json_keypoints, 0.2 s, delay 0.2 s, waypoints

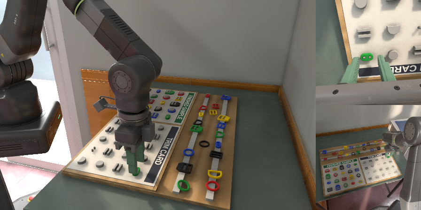R 447 -354 45, 0 0 -100, 44 90 0, 36. Camera 430 -854 439, 13 89 -43, 99 -15 -2
{"arm": {"points": [446.9, -354.5, 165.0, 434.2, -379.1, 44.9, 458.9, -328.9, 45.1]}}

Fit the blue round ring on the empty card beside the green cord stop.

{"arm": {"points": [527.4, -325.0, 186.3, 513.9, -352.4, 66.3, 540.6, -297.7, 66.3]}}
